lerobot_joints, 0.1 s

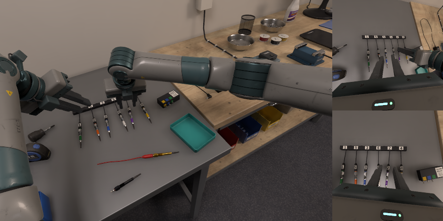R joints 72 4 -65 58 -139 86 71, 838 -28 49, 40 -8 -91, -39 -92 -9, 40. L joints 66 15 -29 61 -121 91 12, 836 124 142, 25 -49 -83, -28 -86 42, 27. Torso joints 749. Camera 312 175 548, 56 -42 -71, -64 -77 -5
{"right_j1.pos": 71.8, "right_j2.pos": 3.7, "right_j3.pos": -65.4, "right_j4.pos": 57.8, "right_j5.pos": -138.9, "right_j6.pos": 86.0, "right_j7.pos": 71.1, "right_grip.pos": 31, "left_j1.pos": 66.0, "left_j2.pos": 14.6, "left_j3.pos": -29.2, "left_j4.pos": 60.7, "left_j5.pos": -120.6, "left_j6.pos": 91.4, "left_j7.pos": 11.8, "left_grip.pos": 21, "t1.pos": 749.3}

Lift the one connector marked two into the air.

{"right_j1.pos": 72.4, "right_j2.pos": 2.1, "right_j3.pos": -68.8, "right_j4.pos": 57.9, "right_j5.pos": -141.9, "right_j6.pos": 88.3, "right_j7.pos": 71.9, "right_grip.pos": 31, "left_j1.pos": 65.8, "left_j2.pos": 14.7, "left_j3.pos": -28.1, "left_j4.pos": 60.6, "left_j5.pos": -121.1, "left_j6.pos": 91.5, "left_j7.pos": 10.7, "left_grip.pos": 21, "t1.pos": 749.3}
